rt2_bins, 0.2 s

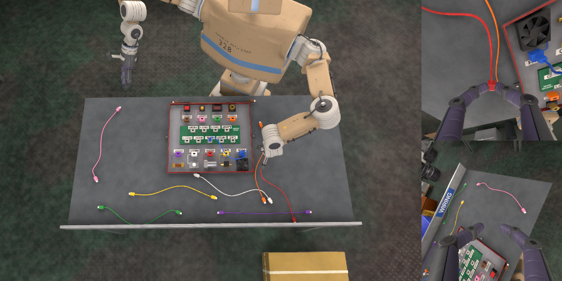R 464 -351 284, 59 2 -81, -53 -75 -41, 28, tips 0 -22 146, 0 22 146. L 367 308 91, -27 -4 -96, 14 -99 0, 8, tips 0 13 146, 0 -12 146. Base. Camera 868 299 1437, -29 -17 -94, -49 87 0

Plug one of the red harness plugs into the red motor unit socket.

0 128 129 128 128 128 128 198 128 128 128 128 128 128 128 129 128 128 128 128 255 128 128 128 128 128 128 127 126 129
